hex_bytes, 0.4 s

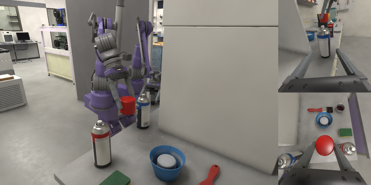R -42 268 598, 34 87 -35, -71 0 -70, 59. L 52 367 869, -28 26 -92, -96 0 29, 80. Camera 476, 0 35 94, 100 -1 0

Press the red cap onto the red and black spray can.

85EC177057EE8078294DC800800800800800800000
